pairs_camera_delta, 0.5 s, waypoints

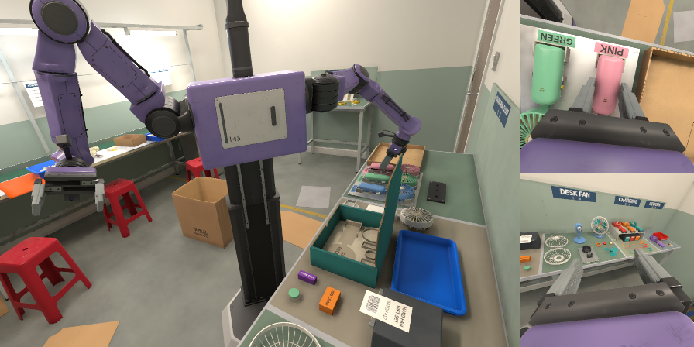R -397 66 521, 49 50 -71, -81 -2 -58, 94. L 602 -44 1213, -24 77 60, 56 -40 73, 44. Base. Camera 574, -11 -90 -41

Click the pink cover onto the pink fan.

R: position x=+0 y=+0 z=+0 | L: position x=+2 y=+17 z=+8 rotation rx=+0.0 ry=+0.1 rz=+0.0 grip=-10 | base forward=+0 left=+0 turn_left=+0.0
